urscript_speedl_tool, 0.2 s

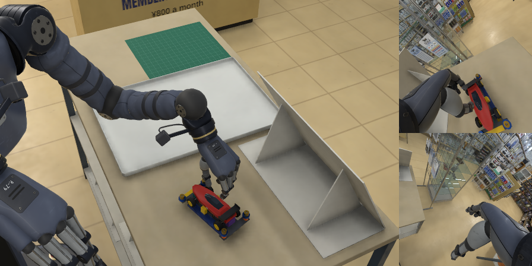R -190 542 341, 0 100 0, 90 0 -43, 96, tips 15 -12 123, 21 106 124, 4 106 125, -13 107 122, -28 104 102. L 41 896 721, 0 100 0, -67 0 74, 21, tips 15 -21 124, 15 -71 125, 7 -44 75, -9 -40 66, -21 -39 59. Base. Camera 1010, 0 70 71, 100 0 0

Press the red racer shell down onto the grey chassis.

speedl(in_tool([0.000, 0.000, 0.000, 0.00, 0.00, 0.00]), a=5) # right
rq_move(0) # right
set_thumb([0.000, 0.000, 0.000]) # right
set_index([0.000, 0.000, 0.000]) # right
set_middle([0.000, 0.000, 0.000]) # right
set_ring([0.000, 0.000, 0.000]) # right
set_little([0.000, 0.000, 0.000]) # right
speedl(in_tool([-0.001, -0.001, 0.042, 0.00, 0.00, 0.00]), a=5) # left
rq_move(210) # left
set_thumb([0.001, -0.011, 0.000]) # left
set_index([0.000, 0.015, 0.000]) # left
set_middle([0.000, 0.000, 0.000]) # left
set_ring([0.000, 0.000, 0.000]) # left
set_little([0.000, 0.000, 0.000]) # left
set_base([0.000, 0.000, 0.00])
